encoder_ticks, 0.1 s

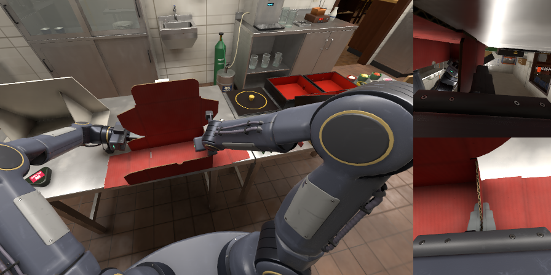R joints -48 20 -29 121 -49 24 58, 464 -117 20, 53 1 -85, 0 -100 -1, 2. L joints 16 47 7 75 47 84 58, 536 112 55, -11 -96 -24, 99 -11 0, 0. Torso joints 385. Base. Camera 48 -17 548, 65 -16 -74, -23 -97 0
1503,2273,1714,3425,1493,2323,2710,2,2234,2585,2124,2903,2588,3008,2702,0,385,0,0,2048

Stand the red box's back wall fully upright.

1477,2291,1675,3440,1440,2286,2773,0,2233,2585,2124,2901,2588,3009,2704,0,384,0,0,2048
